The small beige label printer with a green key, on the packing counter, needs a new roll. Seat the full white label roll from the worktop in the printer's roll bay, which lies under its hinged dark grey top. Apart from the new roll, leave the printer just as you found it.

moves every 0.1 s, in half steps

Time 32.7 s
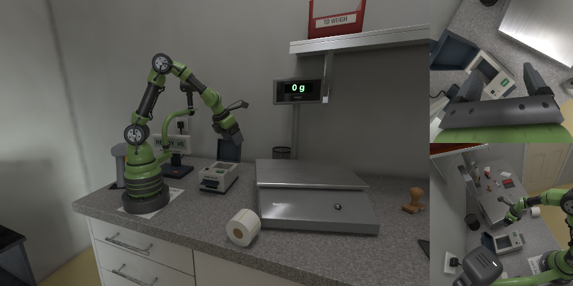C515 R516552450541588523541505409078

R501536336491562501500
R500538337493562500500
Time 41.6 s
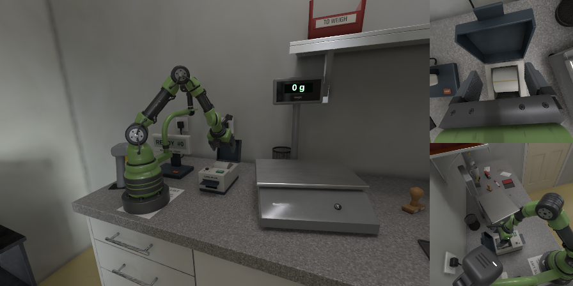C515 R508566482522581555592502461081

R526432553494498499500
R528438559493500500500
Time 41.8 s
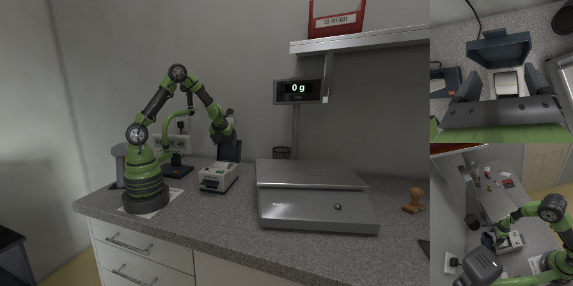C515 R510561486522582553592501461081

R530448565491502501500
R531462569489504505500
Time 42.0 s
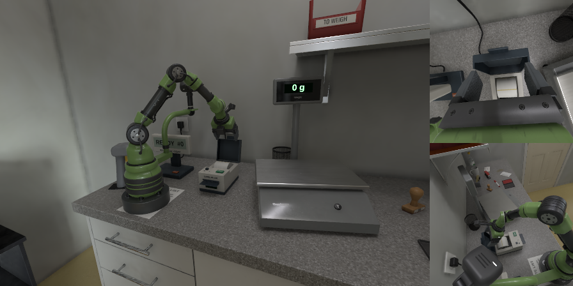C515 R513556492521583551592500461081

R528486566485506506500
R525508561483508507500
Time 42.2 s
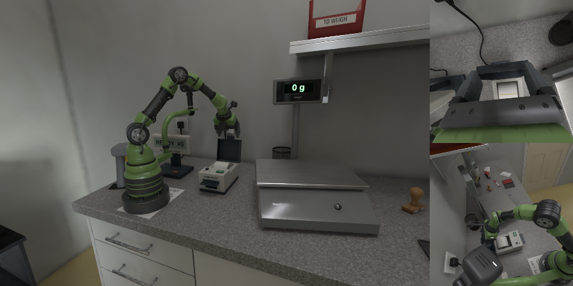C515 R515555498520586547592501460081

R520522547486506505500
R515526534
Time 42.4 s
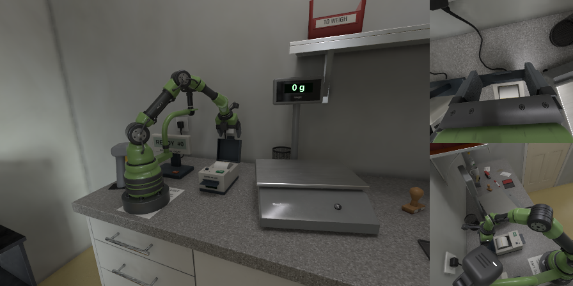C515 R517557502520588543591500458081

R509520519
hold
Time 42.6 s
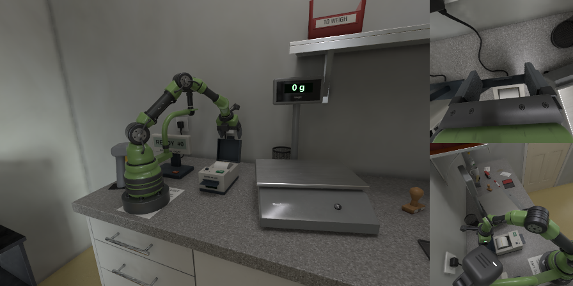C515 R517559503520588543591500458081

hold
hold
hold
